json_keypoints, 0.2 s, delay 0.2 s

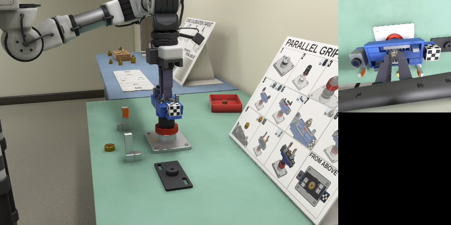R 541 -361 137, 0 0 -100, -6 -100 0, 15. Base. Camera 178 -1156 367, 40 86 -31, 90 -43 -2
{"arm": {"points": [541.2, -360.8, 256.6, 542.0, -343.3, 136.7, 540.0, -377.8, 136.6]}, "base": [0.0, 0.0, 0.000]}

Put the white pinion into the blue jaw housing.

{"arm": {"points": [541.2, -360.9, 253.4, 542.4, -336.9, 133.5, 539.6, -384.4, 133.4]}, "base": [0.1, 0.0, 0.000]}
